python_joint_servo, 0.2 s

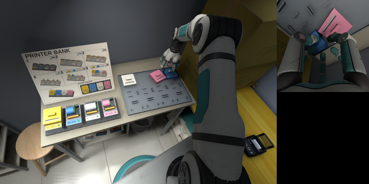R joints 36 62 67 1 51 -23, 604 -390 108, 0 1 -100, 97 -23 0, 44, tips 0 -30 146, 28 -9 147, 17 24 146, -18 24 147, -29 -9 147. Torso joints 842. Base. Camera 148 174 815, 44 -34 -83, -49 -87 10
arm.servo_j([0.626, 1.090, 1.170, 0.013, 0.884, -0.402])
arm.gripper.move(0.044)
arm.move_thumb(0.000, -0.030, 0.146)
arm.move_index(0.028, -0.009, 0.147)
arm.move_middle(0.017, 0.024, 0.146)
arm.move_ring(-0.018, 0.024, 0.147)
arm.move_little(-0.029, -0.009, 0.147)
torso.move(0.842)
base.move(0.000, 0.000, 0.000)

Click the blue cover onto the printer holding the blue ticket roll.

arm.servo_j([0.675, 1.191, 1.010, 0.011, 0.937, -0.445])
arm.move_index(0.029, -0.009, 0.147)
arm.move_ring(-0.017, 0.024, 0.147)
